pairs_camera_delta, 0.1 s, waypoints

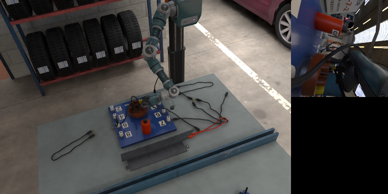R -26 38 1688, -86 5 51, -44 43 -79, 2, tips 14 36 105, 20 60 107, 7 45 62, -10 43 56, -22 42 51. Base. Camera 1283, -9 -73 -68

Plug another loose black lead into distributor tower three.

position x=+0 y=+4 z=+4 rotation rx=+0.8 ry=+0.8 rz=-1.0 grip=-1 thumb thumb_x=+5 thumb_y=+16 thumb_z=-9 index index_x=+2 index_y=-16 index_z=-10 middle middle_x=+0 middle_y=-1 middle_z=+1 ring ring_x=+0 ring_y=+0 ring_z=+0 little little_x=+1 little_y=-2 little_z=+1 | base forward=+0 left=+0 turn_left=+0.1
